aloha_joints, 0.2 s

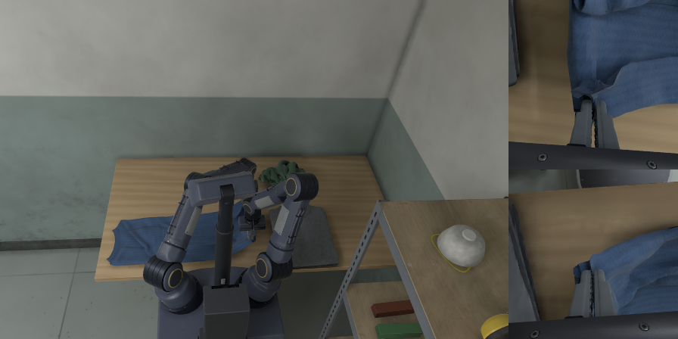R joints -19 19 -3 132 -32 39 43, 313 -157 113, 0 -2 -100, 0 100 -2, 2. L joints -37 69 1 55 -17 68 45, 519 -153 112, 0 -3 -100, 0 100 -3, 3. Torso joints 518. Base. Camera -777 85 1603, 70 -14 -70, -13 -99 8
[-0.647, 1.210, 0.014, 0.955, -0.292, 1.188, 0.792, 0.03, -0.328, 0.331, -0.058, 2.308, -0.564, 0.681, 0.743, 0.02, 0.518, 0.000, 0.000, 0.000]

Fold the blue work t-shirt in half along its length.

[-0.616, 1.105, 0.033, 1.033, -0.278, 1.184, 0.754, 0.00, -0.425, 0.295, -0.011, 2.249, -0.521, 0.847, 0.808, 0.00, 0.518, 0.000, 0.000, 0.000]
